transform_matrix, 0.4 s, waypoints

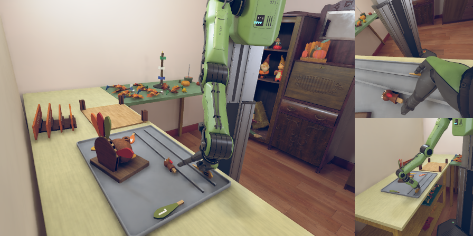R 363 -269 52, -39 -61 -69, -54 76 -37, 67, tips 15 -12 123, 15 96 126, 7 43 74, -10 40 66. Base. Camera 998 -384 495, -92 7 -37, 5 100 6
matrix: -0.749 -0.536 -0.390 0.363 -0.222 0.758 -0.613 -0.269 0.624 -0.373 -0.687 0.052; gripper: 0.067; thumb: 0.015 -0.012 0.123; index: 0.015 0.096 0.126; middle: 0.007 0.043 0.074; ring: -0.010 0.040 0.066
base: 0.000 0.000 0.000

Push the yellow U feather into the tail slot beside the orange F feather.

matrix: -0.750 -0.534 -0.389 0.365 -0.222 0.758 -0.613 -0.275 0.623 -0.374 -0.688 0.053; index: 0.013 0.096 0.126
